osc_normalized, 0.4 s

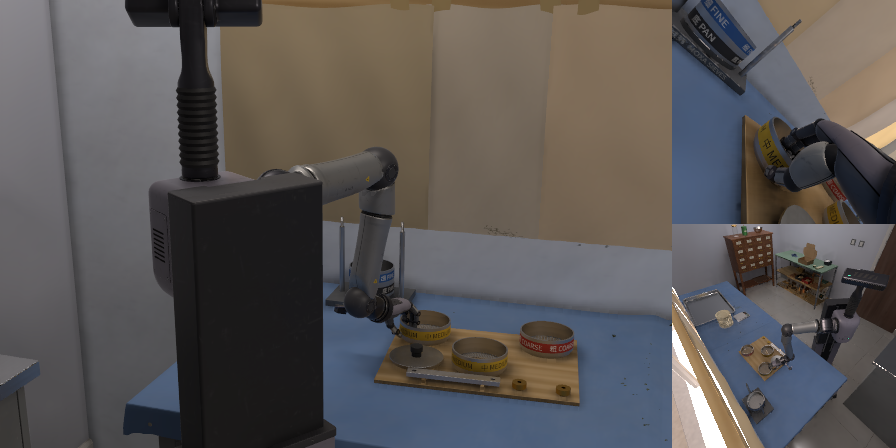R 166 -569 39, 7 -43 -90, 15 -89 44, 17, tips 13 24 104, 18 54 105, 3 54 105, -11 55 102. Base. Camera -1193 630 800, 77 -57 -27, -59 -80 0

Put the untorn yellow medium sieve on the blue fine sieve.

[0.000, 0.000, 0.000, 0.000, 0.000, 0.000, 0.84, 0.003, 0.039, -0.007, -0.003, -0.031, -0.002, 0.000, -0.024, -0.001, 0.000, -0.039, 0.000, 0.000, 0.000, 0.000]
